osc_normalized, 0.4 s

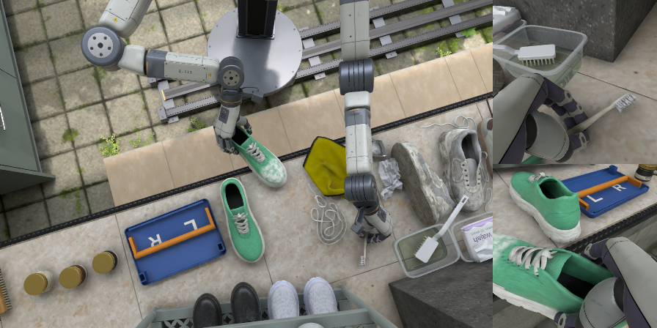R 545 -29 40, 28 42 -86, 83 -55 0, 57, tips 15 13 124, 21 85 126, 4 85 125, -12 83 121, -27 83 109. L 817 360 19, 45 -10 -89, -32 -95 -5, 7, tips 15 -33 124, 24 -56 125, 6 -54 123, -10 -43 56, -22 -42 51. Base. Camera 752 -11 1066, -13 0 -99, -5 100 0

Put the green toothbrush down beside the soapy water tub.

[0.000, 0.000, 0.000, 0.000, 0.000, 0.000, 0.12, 0.000, 0.000, 0.000, 0.000, 0.000, 0.000, 0.000, 0.000, 0.000, 0.000, 0.000, 0.000, 0.000, 0.000, 0.000, 0.000, 0.000, 0.000, 0.000, 0.000, 0.000, 0.43, -0.001, 0.067, 0.004, 0.001, -0.080, 0.004, 0.001, -0.078, 0.016, 0.001, 0.004, 0.024, -0.003, 0.010, 0.020, 0.000, 0.000, 0.000]
